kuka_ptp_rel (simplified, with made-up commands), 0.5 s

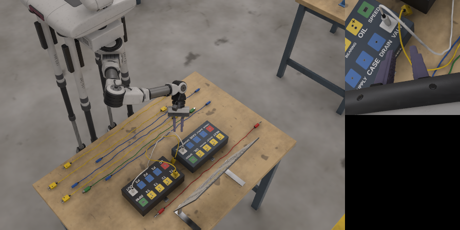R joints 40 104 -103 124 -115 95 130, 715 34 124, 43 -43 -79, -71 -70 0, 26. Torso joints 674. Base. Camera 1511 -815 1649, -45 45 -77, 70 71 1

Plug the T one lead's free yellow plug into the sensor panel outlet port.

PTP_REL {A1 -0.28, A2 -1.60, A3 -2.87, A4 0.41, A5 -3.41, A6 -1.62, A7 0.30}
GRIP(19.8)
